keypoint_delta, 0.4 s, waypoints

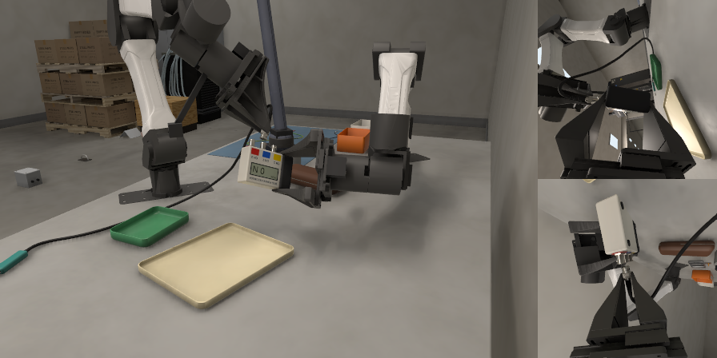R -14 143 684, 78 63 6, -38 39 83, 13. L 16 221 674, -97 -2 22, -13 88 -47, 60. Camera 319, -1 32 95, 100 2 0

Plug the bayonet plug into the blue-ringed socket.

R499500501499503503503498495 L500498501502492506499508493
